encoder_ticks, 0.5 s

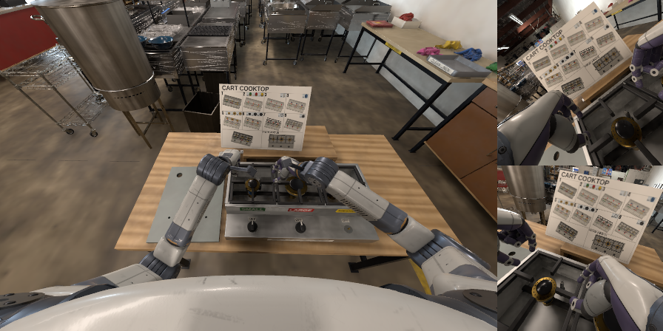R joints 25 43 -45 117 32 -59 64, 506 -107 970, 0 45 -89, 100 0 1, 17, tips 15 24 124, 15 69 125, 6 43 75, -10 40 66, -21 39 60. L joints 14 5 -28 115 -2 -78 23, 531 46 984, 17 -10 -98, -97 15 -18, 18, tips 15 -24 124, 15 -69 125, 6 -44 75, -10 -40 66, -22 -39 60. Torso joints 819. Base. Head 0 52. Camera 125 0 1523, 62 0 -79, 0 -100 0
2333,2541,1537,3383,2408,1382,2778,17,15,24,124,15,69,125,6,43,75,-10,40,66,-21,39,60,2203,2109,1728,3355,2024,1155,2313,18,15,-24,124,15,-69,125,6,-44,75,-10,-40,66,-22,-39,60,819,0,0,2048,2047,2639

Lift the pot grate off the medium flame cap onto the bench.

2332,2541,1537,3384,2406,1382,2779,17,15,24,124,15,69,125,6,43,74,-10,40,67,-21,39,60,2237,2135,1679,3346,2088,1064,2509,18,15,-24,124,15,-70,125,6,-44,75,-11,-40,66,-21,-40,60,819,0,0,2048,2047,2639
